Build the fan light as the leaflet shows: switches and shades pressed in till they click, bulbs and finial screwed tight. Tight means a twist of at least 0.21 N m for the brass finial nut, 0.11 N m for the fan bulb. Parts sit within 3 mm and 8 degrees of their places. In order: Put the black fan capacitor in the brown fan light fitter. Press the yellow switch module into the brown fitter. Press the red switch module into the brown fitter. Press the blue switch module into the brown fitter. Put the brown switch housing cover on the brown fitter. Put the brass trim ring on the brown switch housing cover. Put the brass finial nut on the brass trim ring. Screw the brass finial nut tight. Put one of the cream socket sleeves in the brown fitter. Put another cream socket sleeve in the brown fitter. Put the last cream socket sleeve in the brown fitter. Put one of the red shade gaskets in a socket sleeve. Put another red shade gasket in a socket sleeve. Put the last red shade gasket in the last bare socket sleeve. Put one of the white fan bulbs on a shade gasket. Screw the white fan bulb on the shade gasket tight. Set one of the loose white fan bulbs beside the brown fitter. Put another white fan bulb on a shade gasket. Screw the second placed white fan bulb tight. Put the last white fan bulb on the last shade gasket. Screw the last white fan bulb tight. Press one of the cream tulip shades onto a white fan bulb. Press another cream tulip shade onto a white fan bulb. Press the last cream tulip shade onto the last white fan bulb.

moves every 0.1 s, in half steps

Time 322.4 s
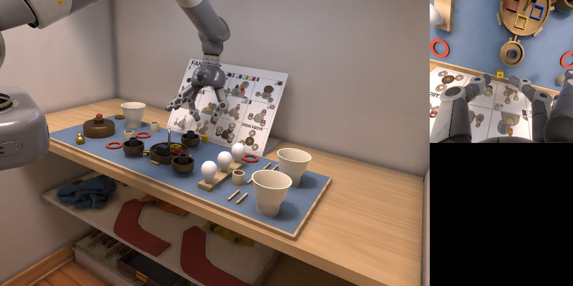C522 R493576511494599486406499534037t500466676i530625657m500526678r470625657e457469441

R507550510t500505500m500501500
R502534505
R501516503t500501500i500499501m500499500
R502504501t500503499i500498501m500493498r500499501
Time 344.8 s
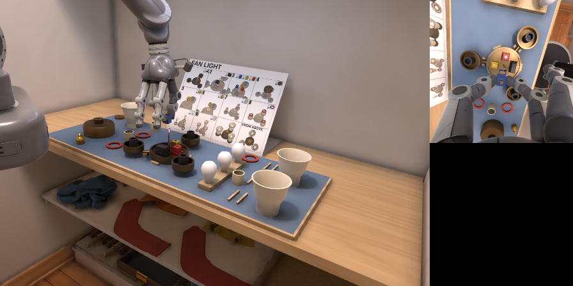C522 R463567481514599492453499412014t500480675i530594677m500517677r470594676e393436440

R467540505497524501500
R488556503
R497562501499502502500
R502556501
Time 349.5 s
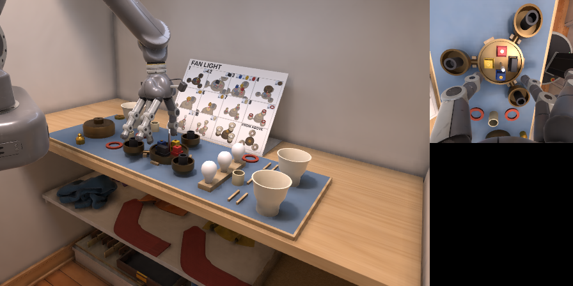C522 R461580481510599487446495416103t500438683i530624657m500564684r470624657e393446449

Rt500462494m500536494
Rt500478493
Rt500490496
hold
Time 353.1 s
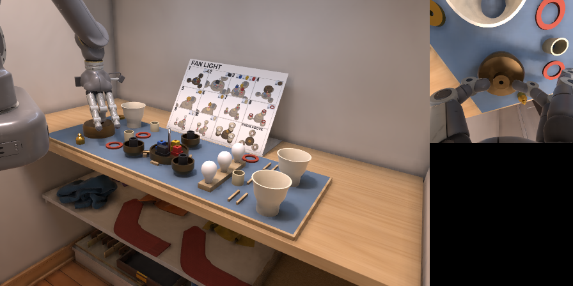C522 R399586520500600500555500416041t500466658i530621660m500531660r470625657e379449450

R500512500
R500506500
hold
hold
R501500498t500505500i500504497m500496500
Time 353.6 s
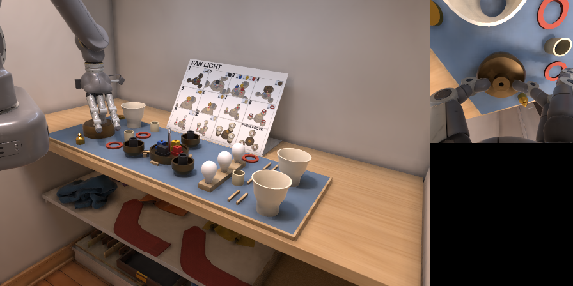C522 R398588520500600500555500416042t500466658i530621660m500532660r470625657e379450451

Rt500513500m500488500
Rm500488500
Rt500506501m500488500
Rt500499499i500499501m500495497r500498502
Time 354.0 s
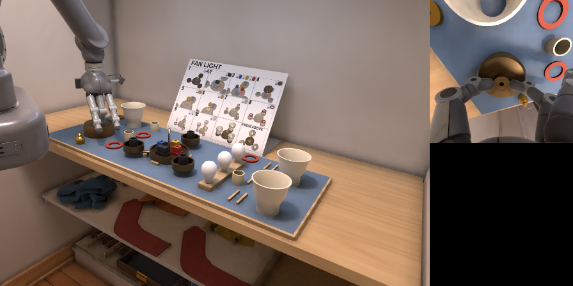C522 R398588520500600500555500416029t500473659i530624657m500525662r470625657e379450451

Rt500502496i500494505m500490493r500494505
Rt500506495i500493506m500486491r500493506
Ri500492506m500487493r500493506
R502498501t500509497i500492506m500486494r500492506
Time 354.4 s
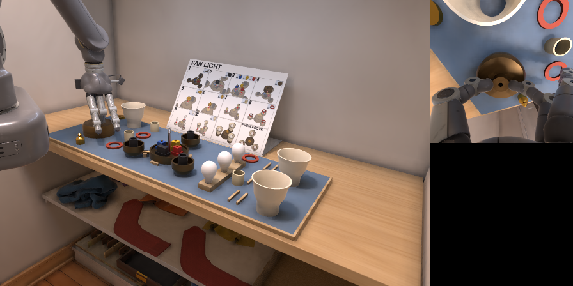C522 R398588520500600500555500416028t500472657i530618663m500523659r470618662e380450451

R502494501i500492506r500492506
R506484496500498500500i500492505r500492506
R522458486500492500500i500492505r500492505
R544430472500486500500t500510496i500492505m500486494r500495503
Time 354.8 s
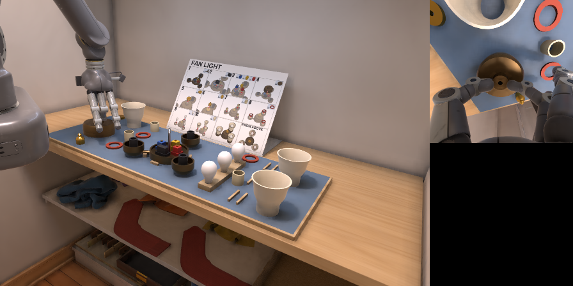C522 R401584518500600500557500418024t500473658i530608670m500521659r470609670e381447449

R575408453500476500500t500510496i500492505
R597398437500468500500i500492504r500496502
R613408427498462499500
R621428424498460499500t500510495m500486494r500495503
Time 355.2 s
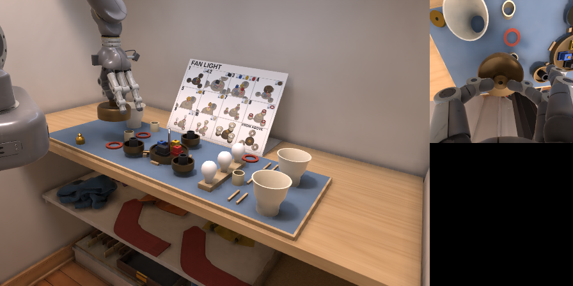C522 R421563506500600501574501433023t500474658i530598675m500521660r470603673e393432434

R623458424497460501500i500496501r500495502
R622484422497460501500
R622500422498460499500
R618508425498462499500r500496502
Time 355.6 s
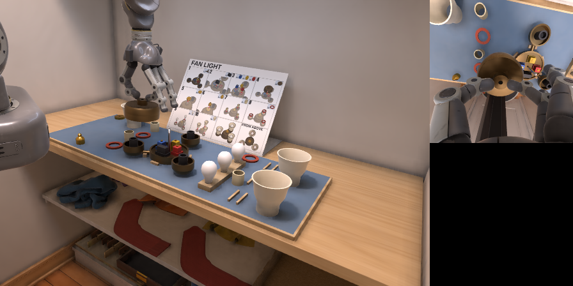C522 R448558489500600501592501460023t500475658i530594676m500521660r470598675e407426425

R603526435498466499500
R585542449498472499500
R553548467498484499500
R525544483501492498500
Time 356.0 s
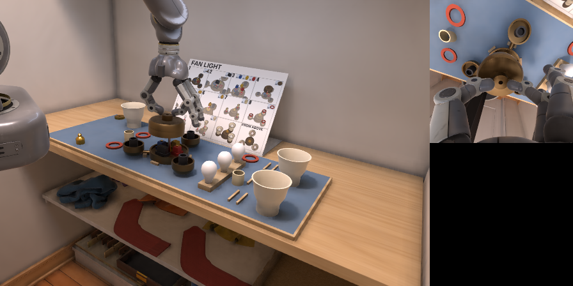C522 R467566478499600500598501480023t500475658i530594676m500521660r470595676e418429426

R508530493
R503516499
hold
hold
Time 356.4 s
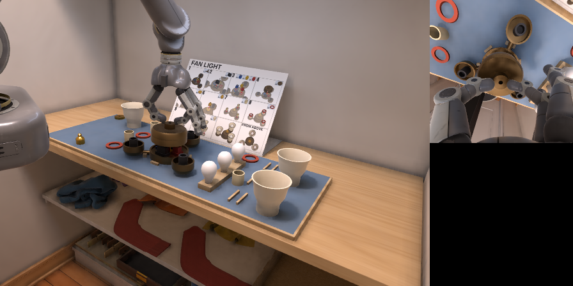C522 R468571477500600500598500481023t500475658i530594676m500521660r470595677e420431428

R498498499
hold
hold
hold
R499500497499500497500
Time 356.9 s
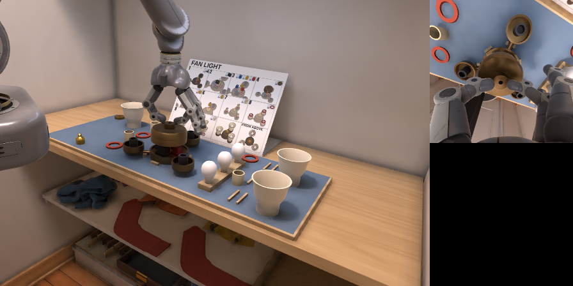C522 R468571477500600500598500481023t500475658i530594676m500521660r470595677e420431428

R498502495496500494500
R498504495496500494500
R499508497
R501510498
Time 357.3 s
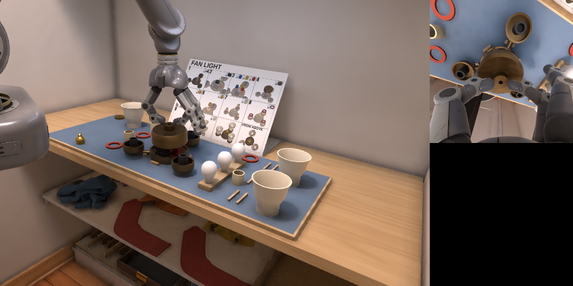C522 R468572476504600499598496481023t500475658i530594676m500521661r470595677e418431429

R501510498
R501510498
R501510498
R499510497
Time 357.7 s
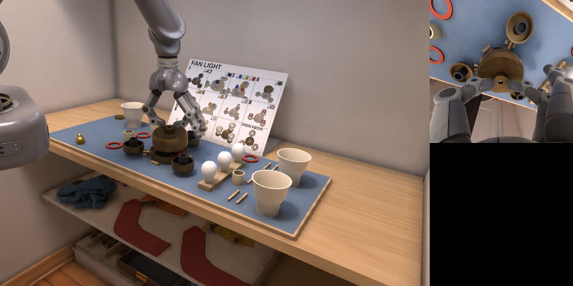C522 R468575476504600499598496481023t500475658i530594676m500521661r470595677e419432430

R500510496
R500512496
R500512496
R500512496
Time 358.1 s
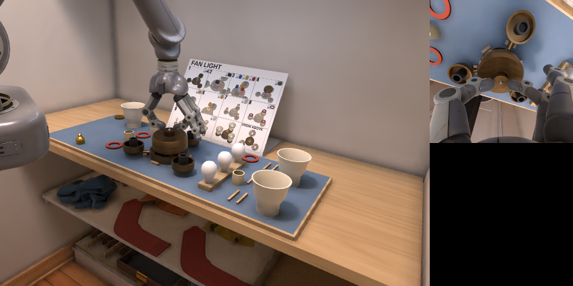C522 R468577477504600499598496481023t500475658i530594676m500521661r470595677e419433432

R501512494
R501512494
R500512496
R500512496
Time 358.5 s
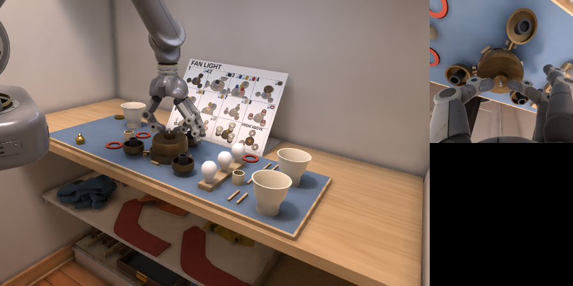C522 R468579477504600499598496481023t500475658i530594676m500521661r470595677e420434433

R500512496
R501498498
hold
R499498497
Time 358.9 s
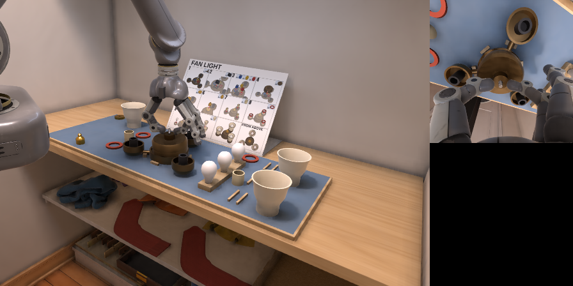C522 R468580477504600498598496481023t500474658i530594676m500521660r470595677e420434433

hold
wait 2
R501494498497500501500
R500492500494500504500
R501492503493500506500
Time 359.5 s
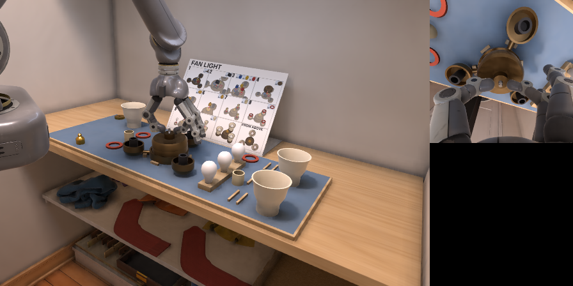C522 R468579477503600496598497481023t500474658i530594676m500521661r470595677e420435434

R501494503493500506500
R501496503494500504500
hold
hold
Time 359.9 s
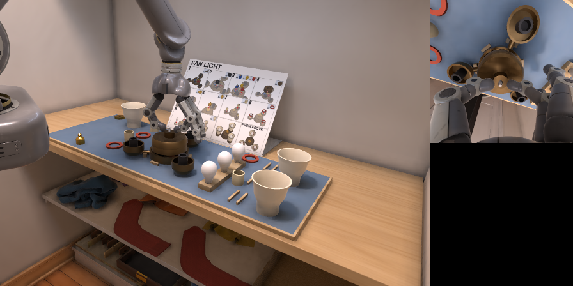C522 R468578477500600492598499481023t500475658i530594676m500521661r470595677e421436435

hold
R500498500499500502500
hold
R500498500500500500500
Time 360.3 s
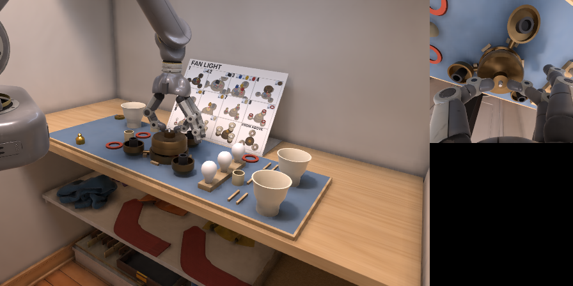C522 R468578477499600492598499481023t500475658i530594676m500521661r470595677e421437436

hold
hold
hold
R500502500
R501506498
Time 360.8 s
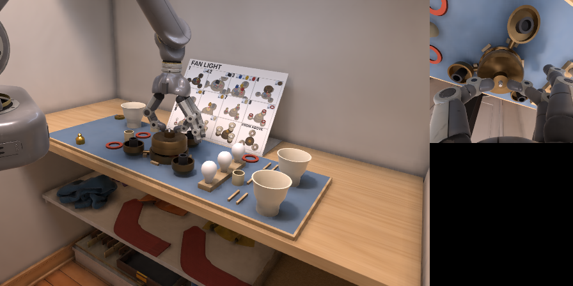C522 R468578477499600492598499481023t500475658i530594676m500521661r470595677e421437436

R501508498
R498508499
R498506499
R500506500
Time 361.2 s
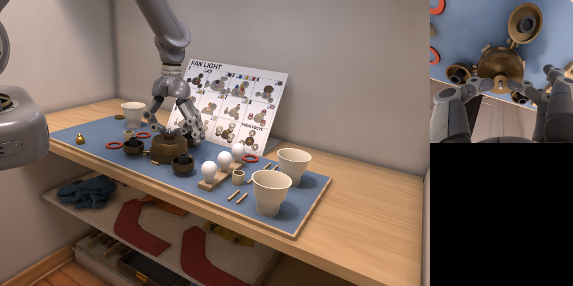C522 R468580477499600492598499481023t500475658i530594676m500521661r470595677e422437436

R500506500
hold
R500498500
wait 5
Rt500509495m500489495
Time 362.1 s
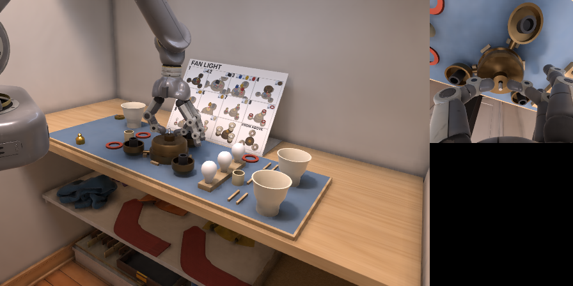C522 R468581477499600492598499481023t500475658i530594676m500521661r470595677e422438437

R500496500t500504498m500495498
R500492500t500499500m500501500
R498484499t500498500m500502500
R497468503500494500500t500496500m500503500
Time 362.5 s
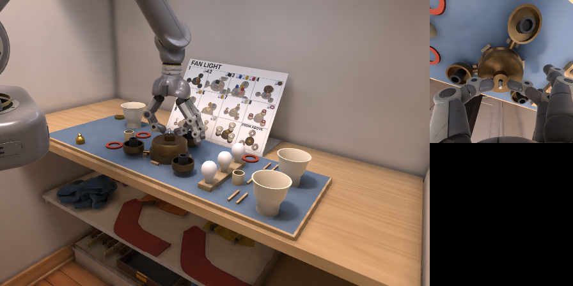C522 R468579477499600492598499481024t500474658i530594676m500521661r470595677e421437436

R491454511500486500500t500491500i500512494m500510500r500512493
R479458530500464500500i500517491m500510499r500517491
R467468549500440500500i500521488m500507499r500520488
R453484564502418501500t500498500i500515490r500516489
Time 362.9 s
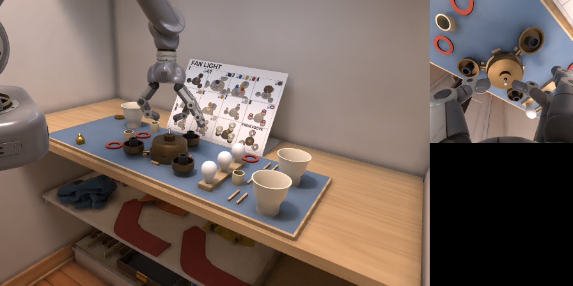C522 R464571482501600492600499502040t500467658i530607670m500530660r470608670e418433432

R443494577502402501500i500512491r500513490
R440500582502396501500i500509493r500509493
R439502584501394503500
R443500581501394503500r500502498
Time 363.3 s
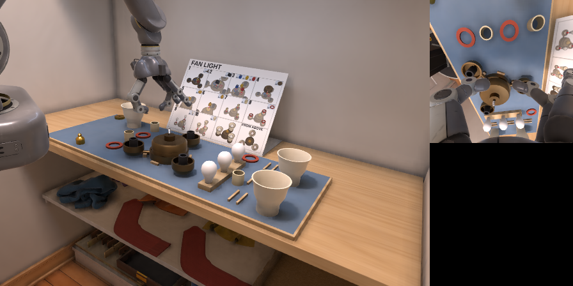C522 R450570501505600496563500578043t500466658i530624658m500532660r470624658e418435435

R443498581501396503500i500501499
R440500582501396503500
R442500583501396503500r500502498
R443500581501396503500r500503497
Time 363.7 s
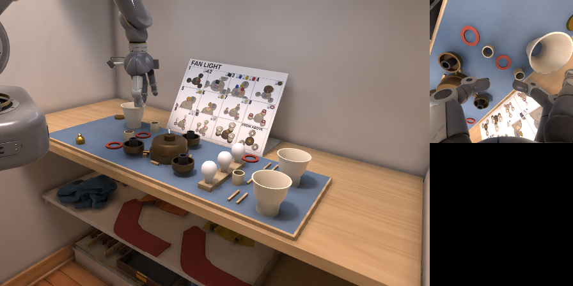C522 R437570520505600500486500599043t500466658i530624657m500532660r470622659e420441441

R443500581501396503500
R443500581501396503500
R444500580499400502500
R447504577499404502500
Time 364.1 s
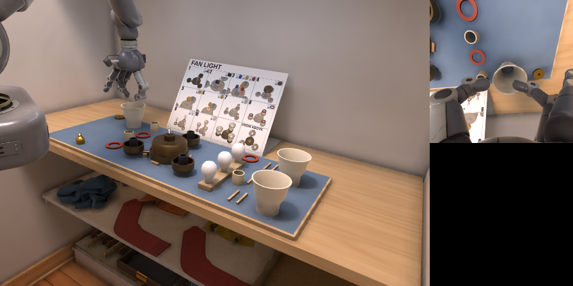C522 R425570536502600502425500566042t500466658i530625657m500532660r470622659e422452450

R448506575499406502500
R449518573500410500500
R450532570500412500500
R452548566500416500500
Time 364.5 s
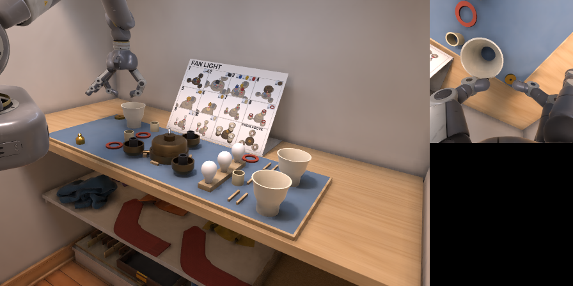C522 R413572552500600501400500500042t500466658i530625657m500532660r470622659e420469462

R458566562500424500500
R463576551501436498500
R479572532503460499500
R491554516503482499500
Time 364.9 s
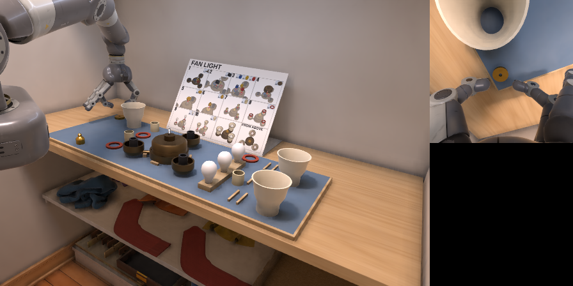C522 R404589565500600499415499447042t500466658i530625657m500532660r470622659e412492470

R499530506503494499500
R501514503r500504496
R500504500
hold
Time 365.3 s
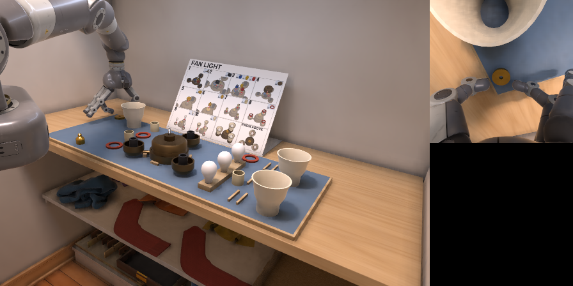C522 R404593565500600500417500444042t500466658i530625657m500532660r470622659e411495471

hold
hold
R501510498
R501520498
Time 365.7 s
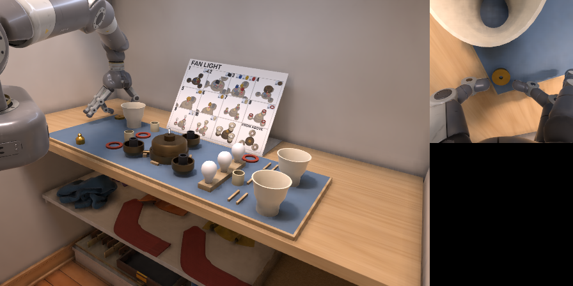C522 R404594565500600500417500444042t500466658i530625657m500532660r470622659e411495471

R501522498
R500516500
R500510500
R500506500
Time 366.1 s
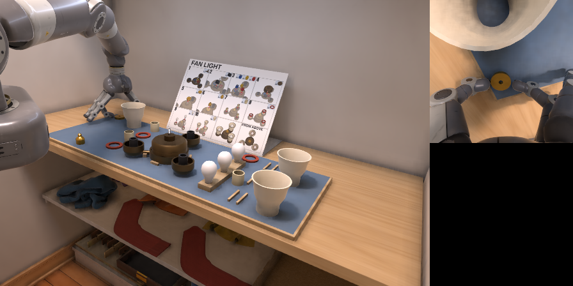C522 R404598565500600500417500444042t500466658i530625657m500532660r470622659e411498471

hold
hold
hold
Rt500506500m500492500r500502498
Rm500490500
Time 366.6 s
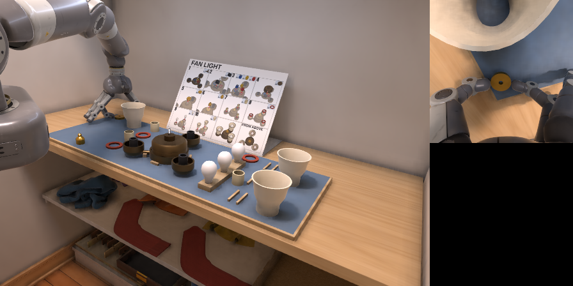C522 R404598565500600500417500444037t500468658i530625657m500528660r470622660e411498472

Rm500495500
Rt500500499m500499499
Rt500502498i500497502m500496497r500502498
Ri500493506m500495497r500499501
R500498500t500503499i500493506r500497502
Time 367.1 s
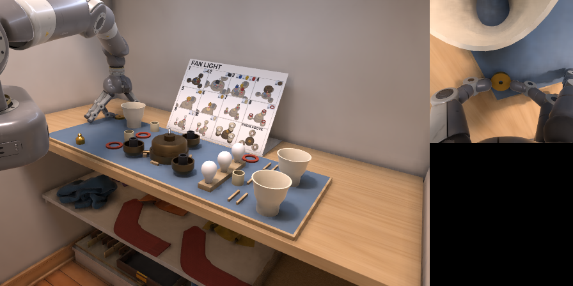C522 R404598565500600500417500444034t500469658i530623658m500527659r470620661e411498472

R500492500i500493505m500496499r500497502
R501472498t500504499i500492506m500495499r500497503
R501442498i500492506m500494498r500492506
R508416488500502500500t500505498i500492505m500492498
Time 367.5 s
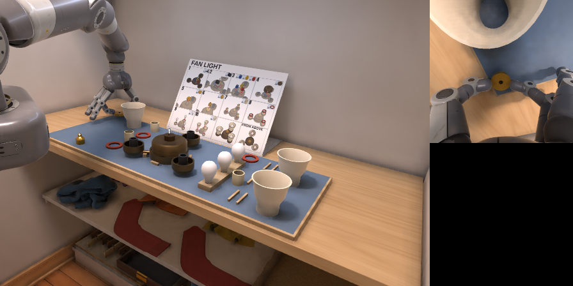C522 R404594565500600500417500444034t500470658i530614666m500526660r470616664e411493471

R520400472500504500500i500492505m500492497r500492505
R535404452499508502500t500506498i500492505r500493504
R550424430499514502500i500492505m500491497r500494504e557396447
R559446415497516501500i500492504r500492504e562402436
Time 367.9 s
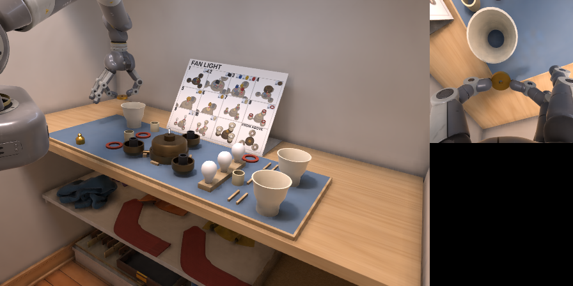C522 R411573555500600501413501450033t500470658i530603673m500526660r470606671e421470462

R568468399497518501500
R575484389497520501500
R580494383497522501500i500497501m500491496r500495502
R581498386497522501500
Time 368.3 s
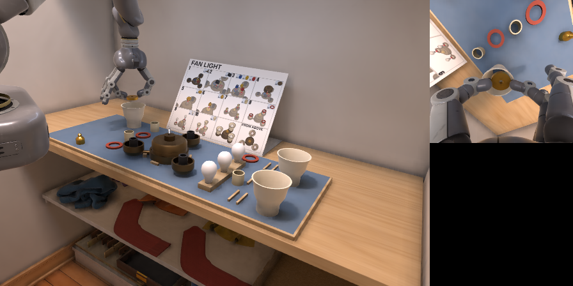C522 R428568532500600501407501464033t500470658i530597675m500526661r470598675e433451445

R580500383497520501500
R579500385497520501500
R579500385498522499500
R579500386498522499500
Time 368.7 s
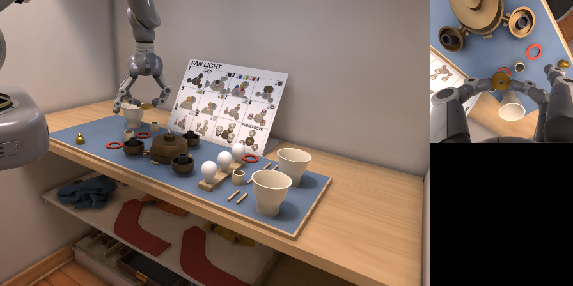C522 R446568506500600501402501479033t500470658i530595676m500526661r470595676e439439428

R579502386499520502500
R576506392499518502500
R567514407497518501500
R550516429498514499500
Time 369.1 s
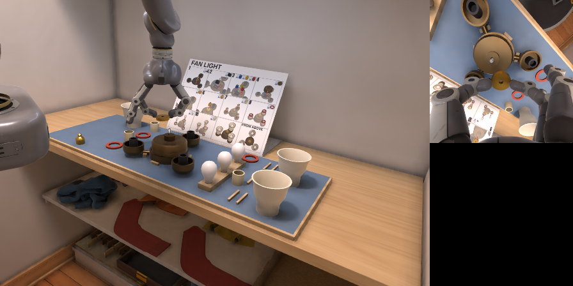C522 R461569485500600501400500492033t500470658i530595676m500526661r470595676e443433413

R531512457498508499500
R515506476
hold
hold
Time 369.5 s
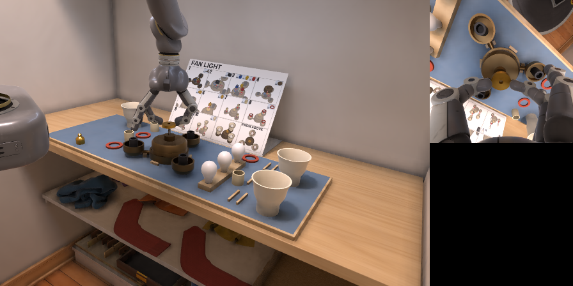C522 R467572476500600500400500498033t500470658i530595676m500526661r470595676e445432411

hold
hold
hold
R502500501
R504502502501500503500
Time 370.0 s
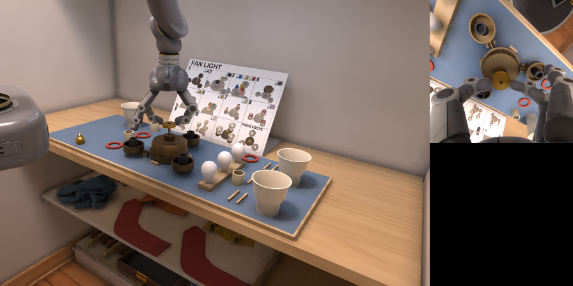C522 R467572477500600500400500498033t500470658i530595676m500526661r470595676e445432411

R504504502501500507500
R502506501
R500510500
R499510502
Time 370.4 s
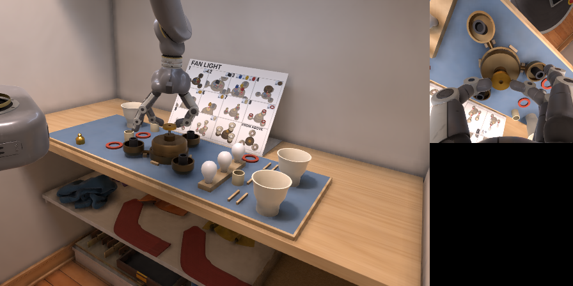C522 R467574477497600500400497498033t500470658i530595676m500526661r470595676e447434411

R500508500
R500508500
R500508500
R500510500
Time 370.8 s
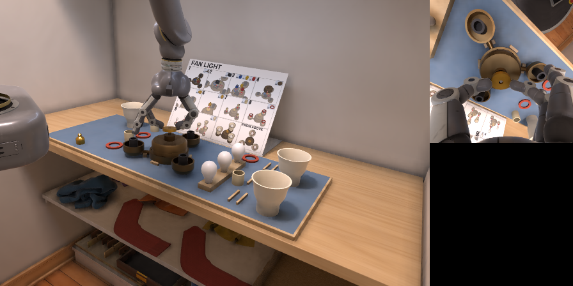C522 R467576477497600500400497498033t500470658i530595676m500526661r470595676e448435412

R500510500
R500510500
R500508500
R500508500
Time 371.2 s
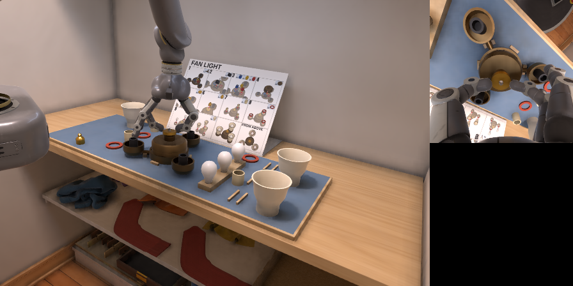C522 R467578477497600500400497498033t500470658i530595676m500526661r470595676e449436413

R500508500
hold
hold
Rt500504498m500494497
R500498500t500501499m500498499
